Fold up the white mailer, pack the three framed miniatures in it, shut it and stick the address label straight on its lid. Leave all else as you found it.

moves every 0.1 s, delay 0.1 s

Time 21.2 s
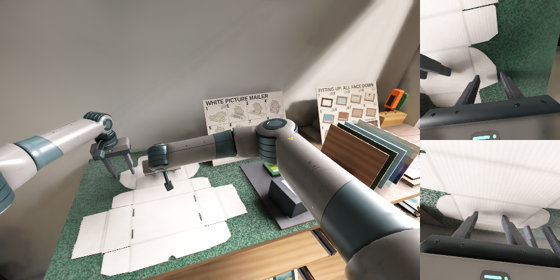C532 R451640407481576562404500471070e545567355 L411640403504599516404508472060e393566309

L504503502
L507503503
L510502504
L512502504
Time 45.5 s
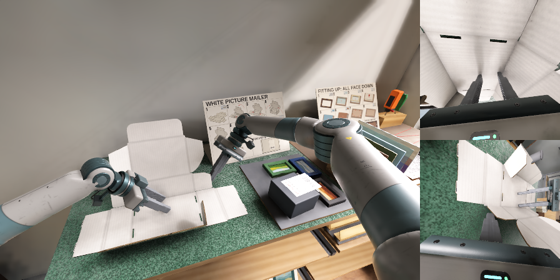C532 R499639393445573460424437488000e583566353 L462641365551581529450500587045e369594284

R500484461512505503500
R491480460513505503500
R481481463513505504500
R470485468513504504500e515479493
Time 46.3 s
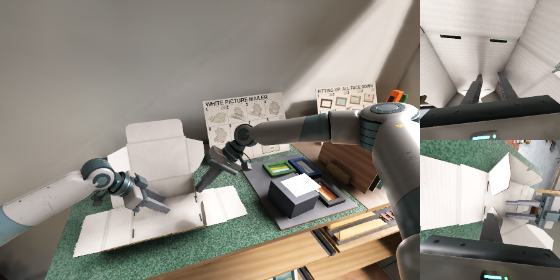C532 R488632374438577487426437479000e601552347 L461642365551581529450500587045e369595285

R461514511509503503500
R473512511
R486508507
R495503503501500501500
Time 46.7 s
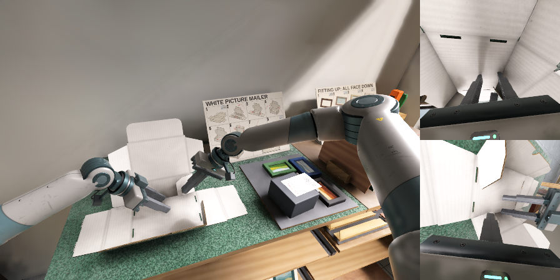C532 R475635376435576498427437475000e592550350 L462641365551581529450500587045e369594285

hold
R500501501
hold
hold
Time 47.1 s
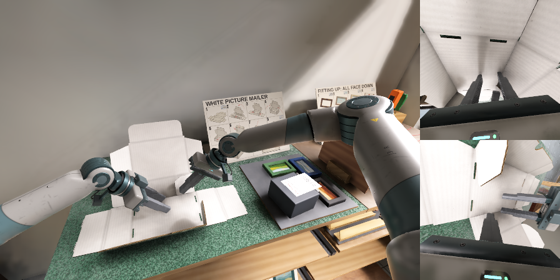C532 R474636376434575499427436474000e591551350 L461641365551581529450500587045e369594284

hold
R515494493497499499500
R531488487494498498500e526497490
R546487488489496497500e536503486
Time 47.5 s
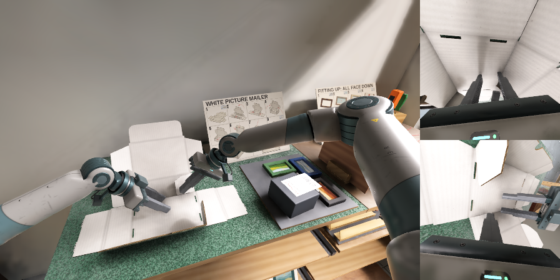C532 R475636376434575498427436475000e592551350 L462641365551581529450500587045e369594284

R554490492487495496500
R559498494489495497500
R562505491493497498510
R561509491498499494509
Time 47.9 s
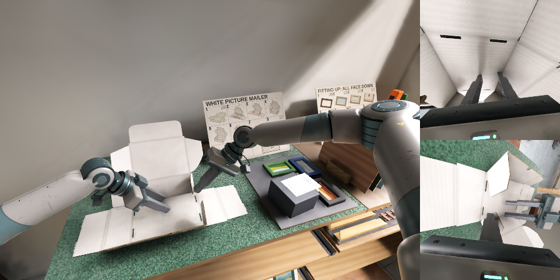C532 R490632373438577487426436479000e604552345 L462641365551581529450500587045e369594284

R556510492501499489519e528489483
R548509496504499481500e506473494
R541508500506499475515
R538507503507500470500
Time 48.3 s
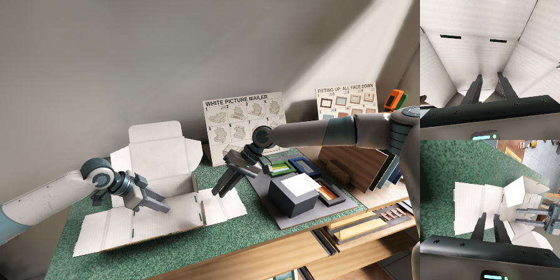C532 R509635370445582486421443478022e614551339 L461642365550581529450500587045e369595284

R536507505508500468513e475470510
R533508506508500469500e471476512
R529511506508500471500e471487513
R520517505506500480500e479500511
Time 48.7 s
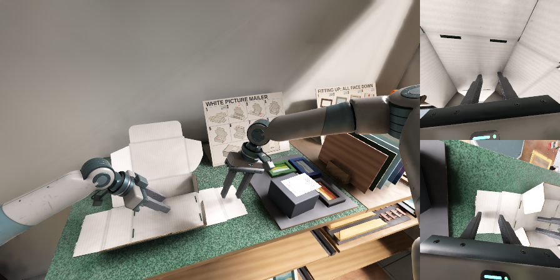C532 R519637371470595492408469475050e609541341 L462641365551581529450500587045e369595285

R511521502e486512509
R505518501501500495500
R501511500
R497504500
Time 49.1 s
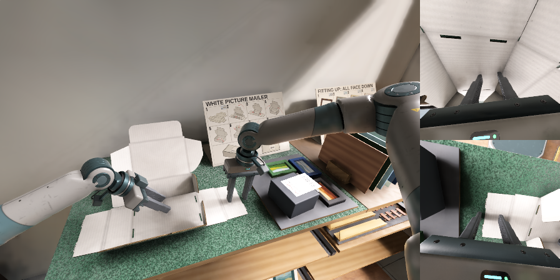C532 R526643372491600497404491474050e604542344 L462641365551581529450500587045e369595284

R493504499
R490503498
R487503497
hold
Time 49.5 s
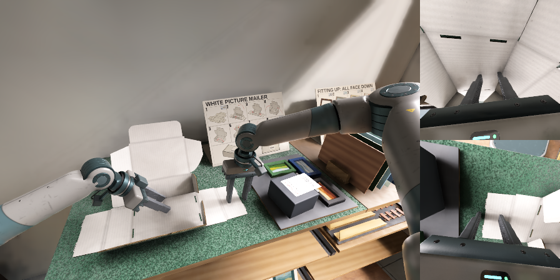C532 R525643372493600498404493474051e602542345 L461641365551581529450500587045e369595285

R492503498
hold
hold
hold
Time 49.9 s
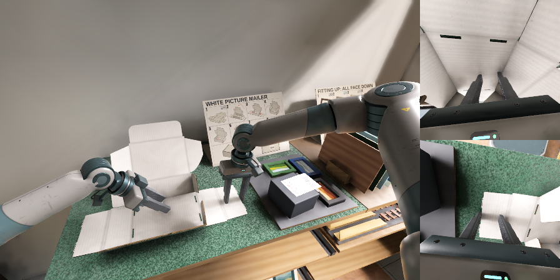C532 R523643372493600498404493474051e600542346 L461641365550581529450500587045e369595285

hold
R496503499
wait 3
R495496499
R494489498
R492483498
R490479497500500502500
